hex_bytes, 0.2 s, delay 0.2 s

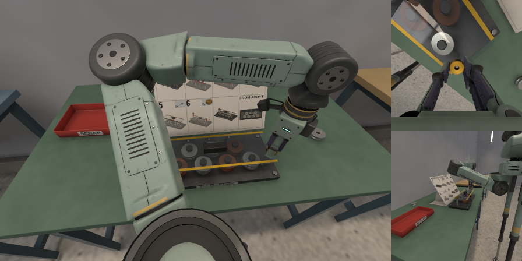R 225 386 271, 0 100 1, 62 0 79, 28. Base. Head -7 49. Camera 495, 0 75 66, 100 0 0

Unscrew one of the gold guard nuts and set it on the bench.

80080080080F7EDBB1AE6800800800800800
